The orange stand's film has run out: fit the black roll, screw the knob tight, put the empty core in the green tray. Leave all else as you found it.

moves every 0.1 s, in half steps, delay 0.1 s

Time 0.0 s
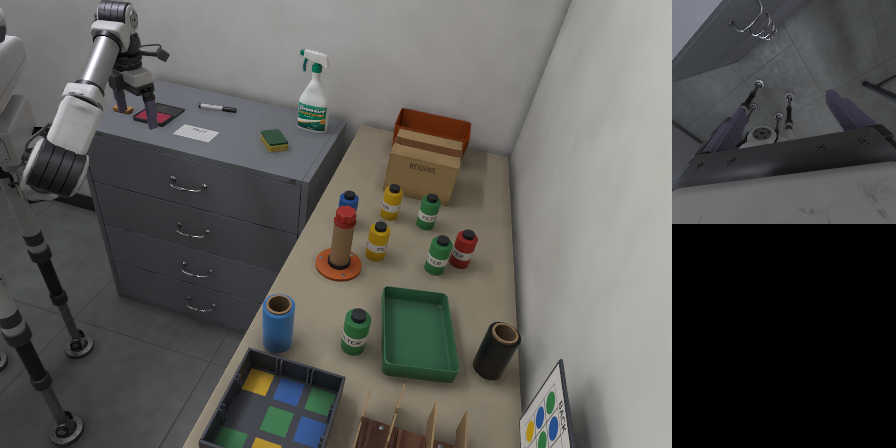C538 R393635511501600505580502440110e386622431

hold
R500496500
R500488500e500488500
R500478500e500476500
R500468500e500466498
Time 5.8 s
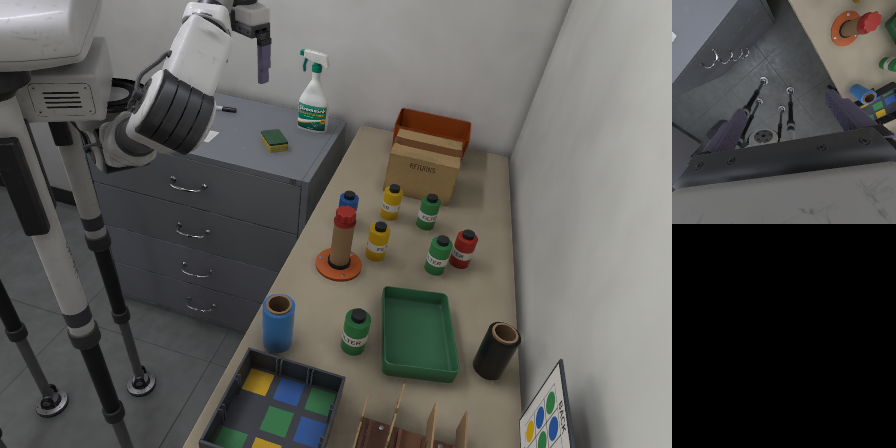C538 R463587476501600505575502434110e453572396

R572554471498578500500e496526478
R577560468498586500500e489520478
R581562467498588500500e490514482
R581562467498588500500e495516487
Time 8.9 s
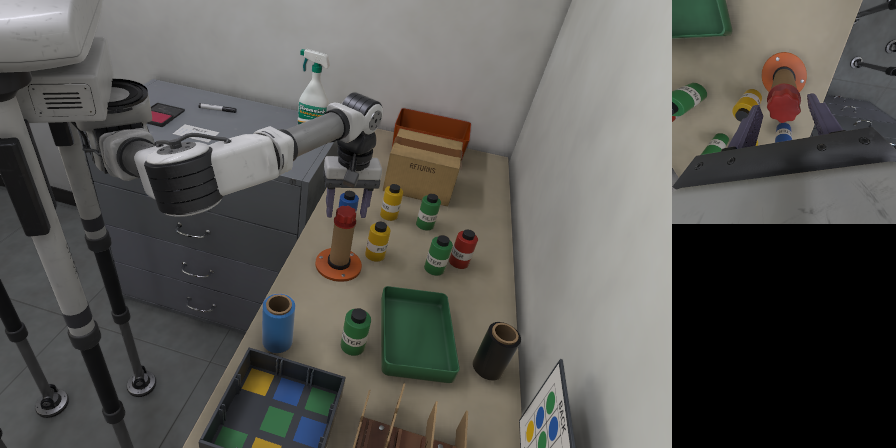C538 R521650451500600500401500488058e457592387

hold
hold
R500500500500500500460
R500500500500500500460
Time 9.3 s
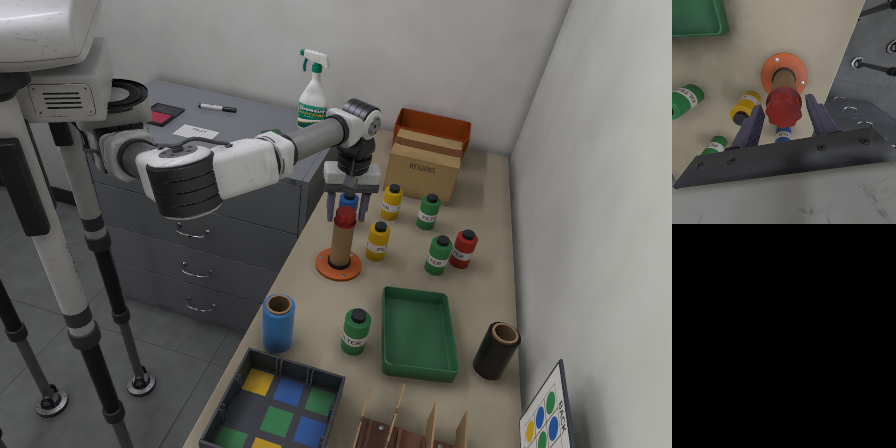C538 R521652451500600500401500488058e457593387

R500500500500500500460
R500500500500500500490
R500500500500500500490
R500500500500500500490
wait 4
R500500500500468500500
R500500500500434500500
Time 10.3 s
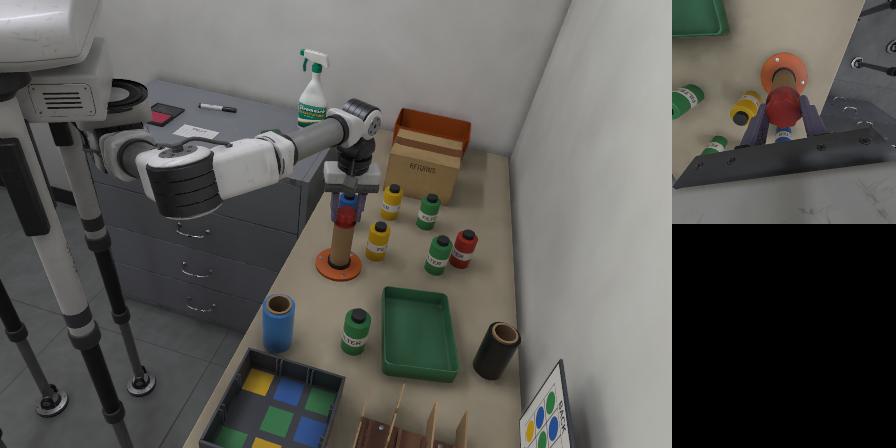C538 R521652451500600500401500488041e457593387

R500500500500408500500
R500500500500396500500e509532496
R500500500500390502500
R500500500498388502500
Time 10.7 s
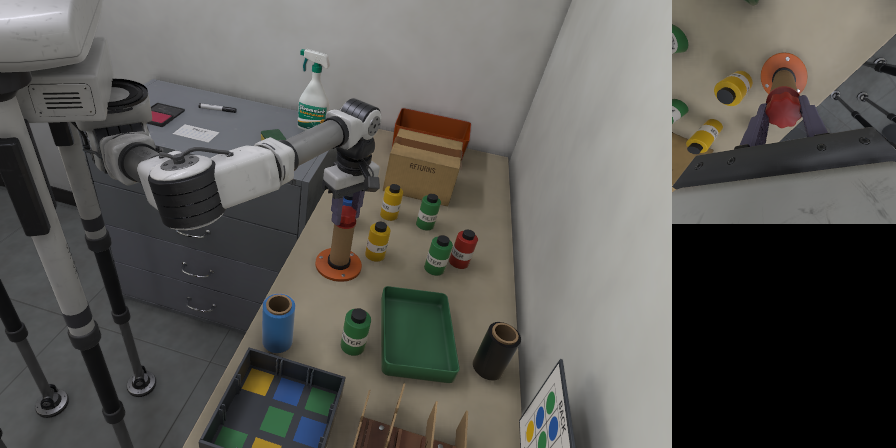C538 R521652451500600500426500433041e458598386

R500500502498386502500
R500500502498386502500
R500500502498386502500
R500500502498386502500
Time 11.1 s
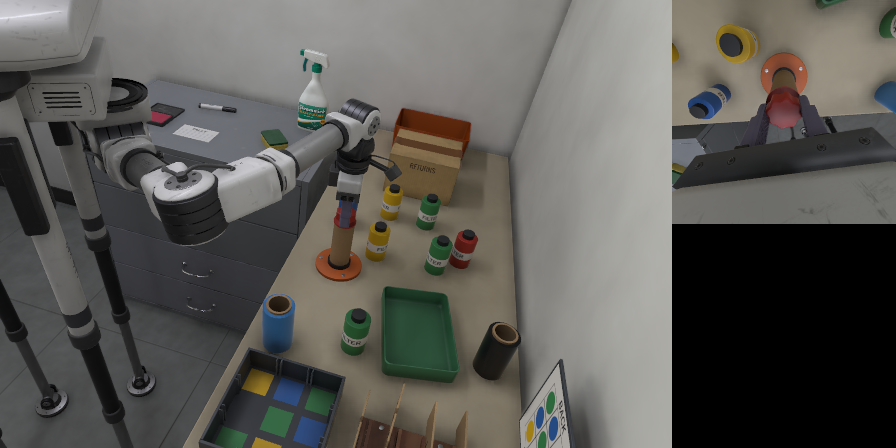C538 R521652451501600501499501400041e459603385

R500500502496386503500
R500500502496386501500
R500500502496386501500e507500507
R500500502496388501500e503486505
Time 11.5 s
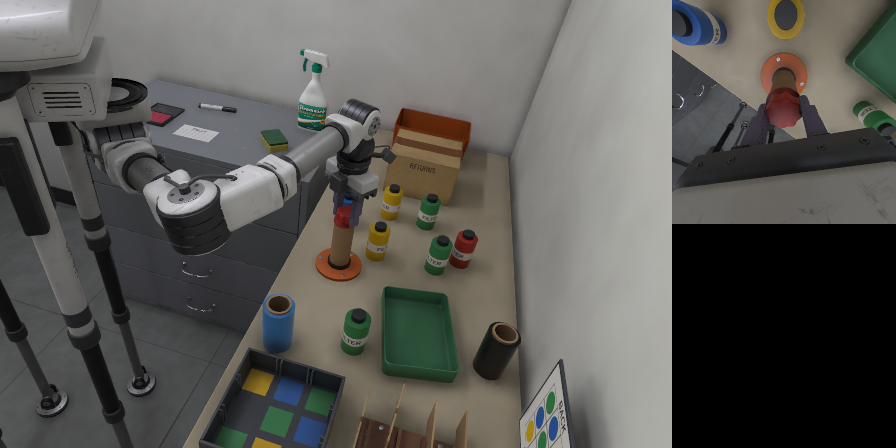C538 R521652451500600501573501432041e460607385

R500500502496388501500
R500500502496386501500
R500500502496386501500e505502503
R500500502496386501500e501482504
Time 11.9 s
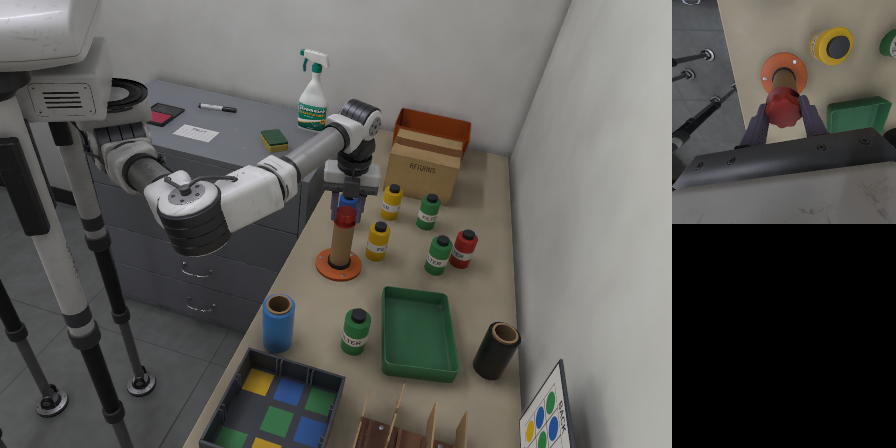C538 R521652451500600502600500508041e460608385

R500500502496386499500
R500500502496386499500
R500500502498386498500
R500500502498386498500e498488500
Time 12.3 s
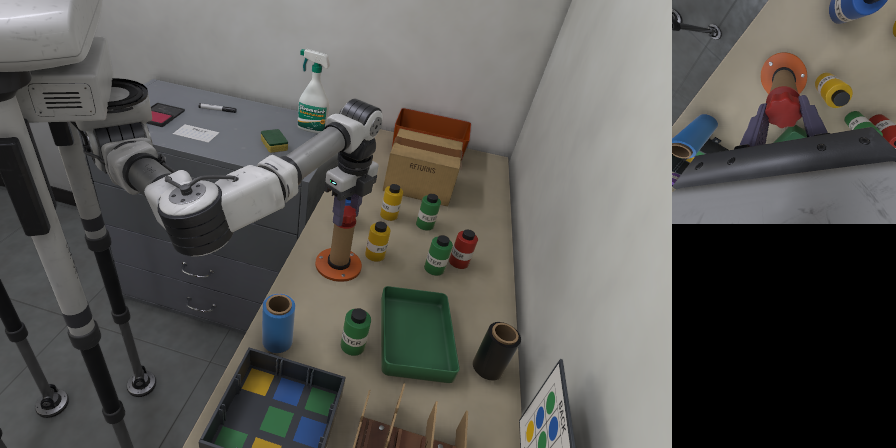C538 R521652451499600501562499579041e461608385

R500500502498386498500e496472503
R500500502498390498500
R500500502498402498500
R500500502498420498500
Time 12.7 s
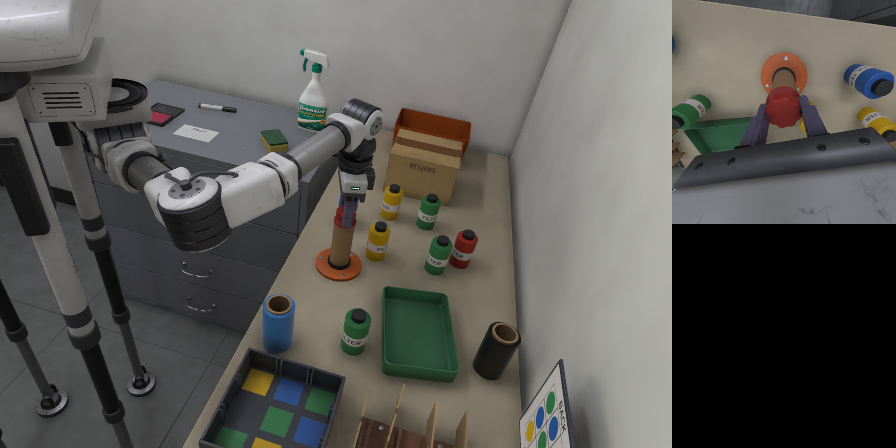C538 R521652451499600501484499599041e460606385

R500500502498452498500
hold
hold
hold
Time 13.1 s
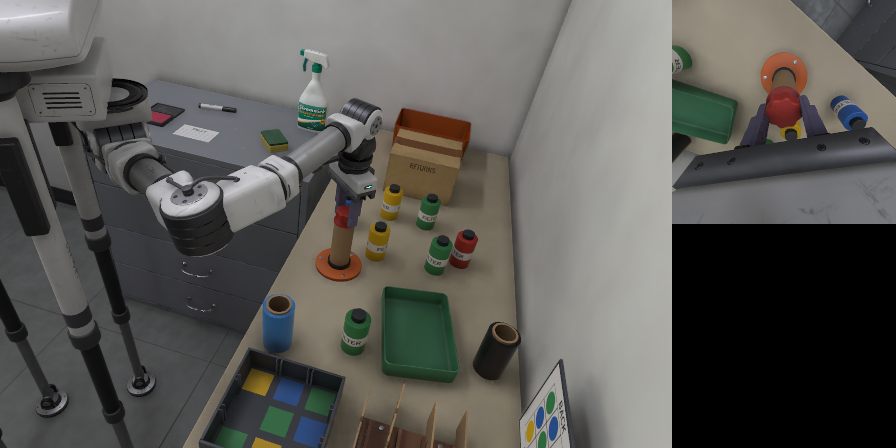C538 R521652451499600501448499586041e461608385

R500500502498500498513
hold
hold
hold
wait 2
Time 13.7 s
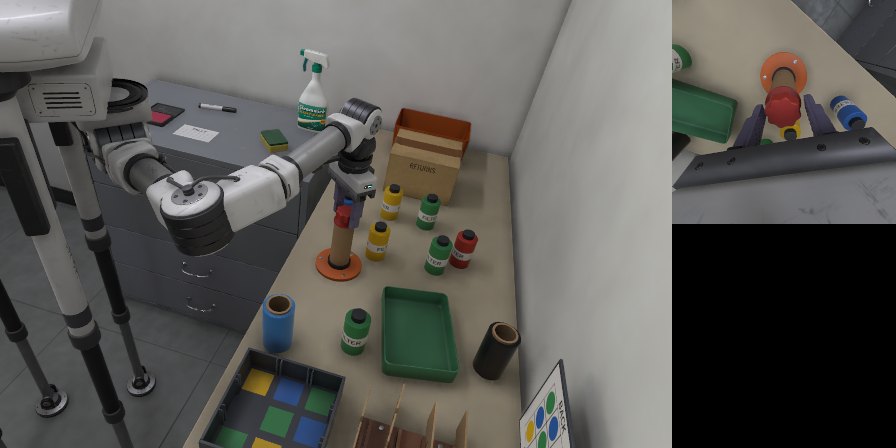C538 R521652451500600500448500586054e461608386

R500500498500516500500
R500500498500542500500
R500500500500572498500
R500500500500596498500
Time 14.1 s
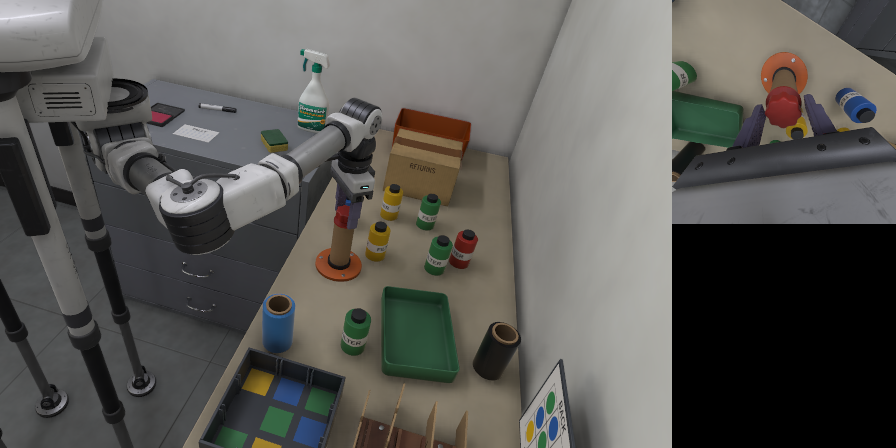C538 R521652451500600500467500594054e461607386

R500500500500608498500
R500500500502612500500
R500500500502614500500
R500500500500614498500
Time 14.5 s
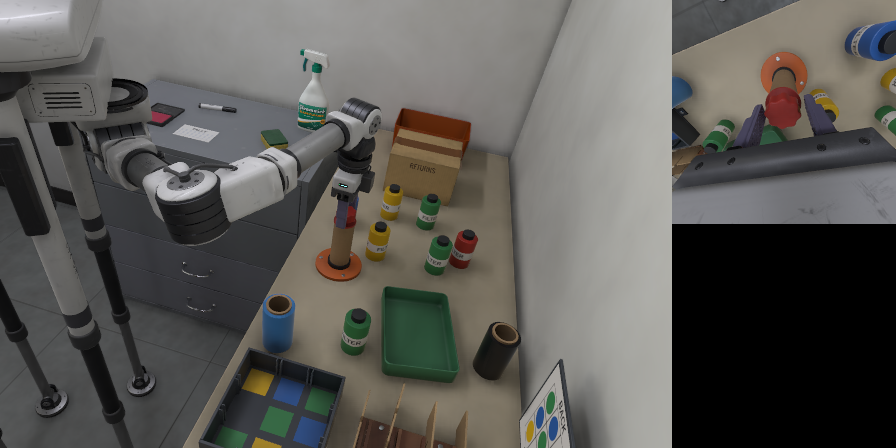C538 R521652451500600500544500590054e460603386

R500500500500614498500
R500498500502612498500
R500500498502612500500
R500500498500614500500
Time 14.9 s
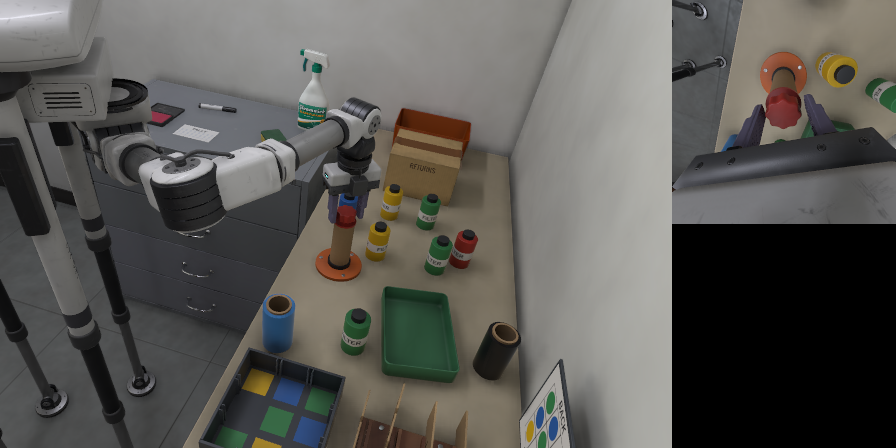C538 R521652451500600500596500529054e459598386

R502500500500614500500
R500500500500612498500
R500500500500612498500
R500500500500612498500e500500500
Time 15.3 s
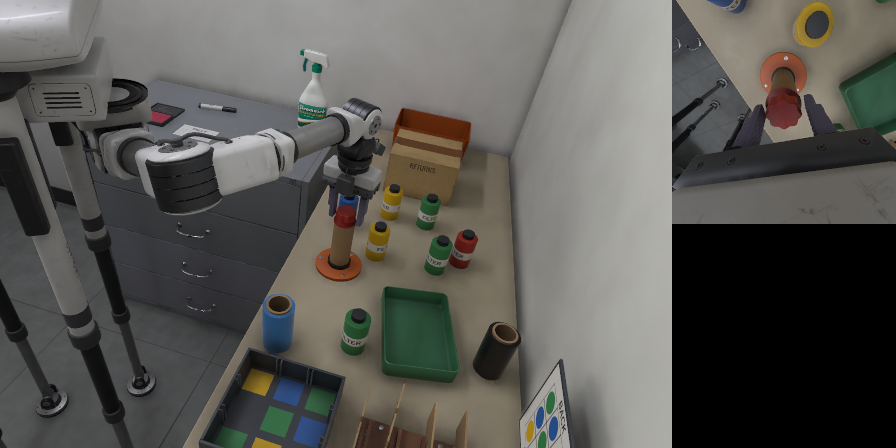C538 R521652451500600500586500448054e457592387

R500500500502614498500
R500500500502614500500e500502498
R500498500500612500500e504508499
R500500502500612498500
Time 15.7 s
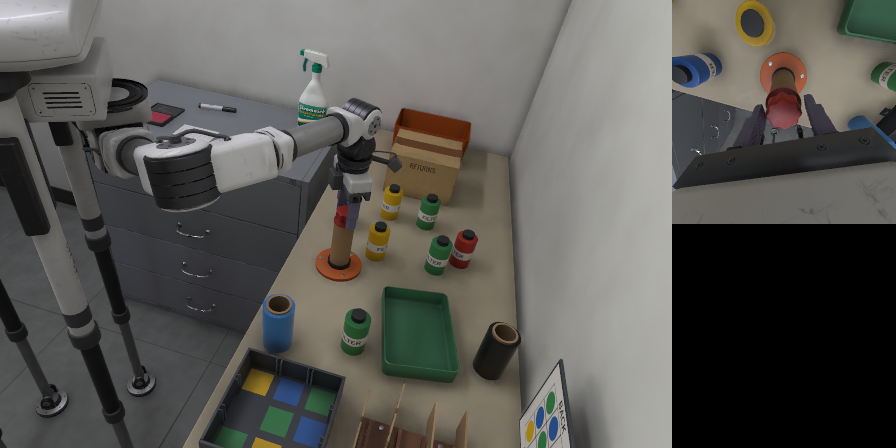C538 R521652451500600500519500402054e457591387

R500502500500614498500e500502500
R500500500500614500500e502504500
R500500500502612500500
R500500500500612500500e500498500
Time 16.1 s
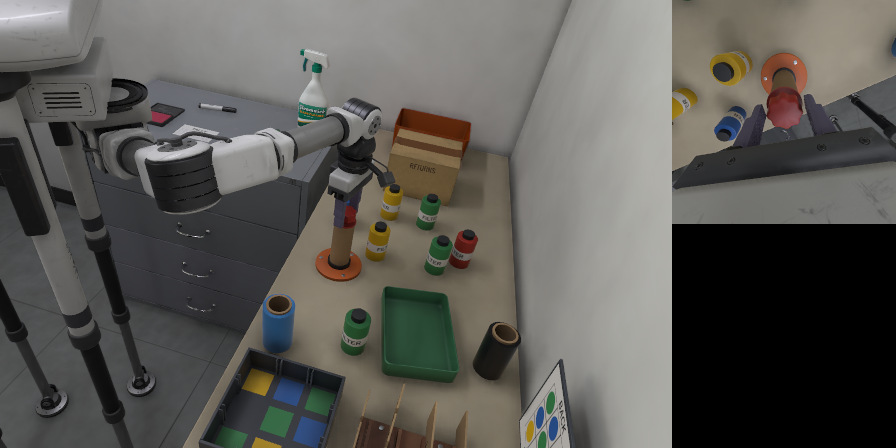C538 R521652451500600500441500419054e457592387

R500500500500614498500e502504500
R502500500500614498500
R500500500500604500500
R500498500500586500500
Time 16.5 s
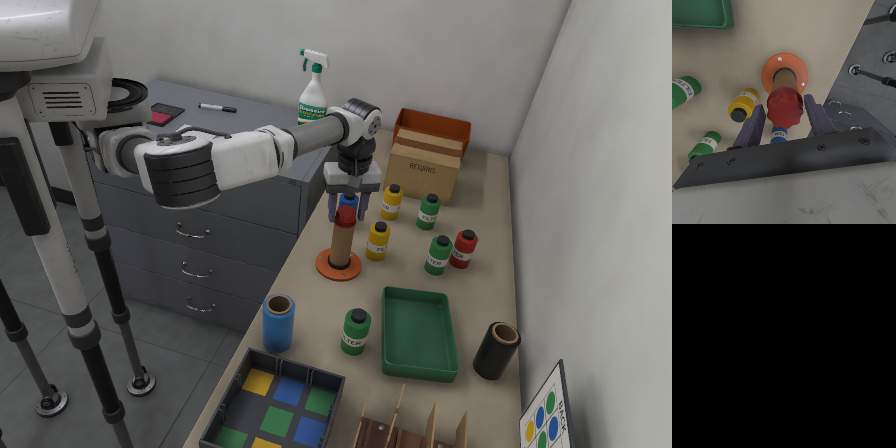C538 R521652451500600500401500489054e457590388

R500500500500558500500
R500500500500528500500
R500500500
hold
